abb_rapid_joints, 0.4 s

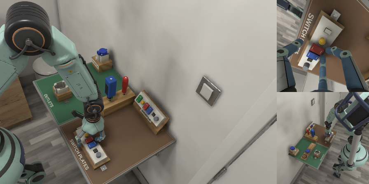R joints 12 26 127 4 20 -22, 357 -81 859, -1 0 -100, 99 11 -1, 51, tips 0 -66 146, 14 9 146, -15 8 146. Torso joints 285. Base. Camera 164 -578 1776, 42 53 -74, 86 -49 14
MoveAbsJ [11.9,26.2,126.8,3.6,20.3,-21.7], vmax, fine, tool0;
g_MoveTo 50.6;
Set_thumb [0.0,-66.1,145.7];
Set_index [13.8,9.5,146.3];
Set_middle [-14.8,8.5,146.1];
Set_torso [284.5];
Set_base [0.0,0.0,0.0];

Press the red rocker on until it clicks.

g_MoveTo 47.9;
Set_thumb [0.0,-60.5,146.6];
Set_index [15.8,9.5,146.3];
Set_middle [-14.9,8.3,146.6];
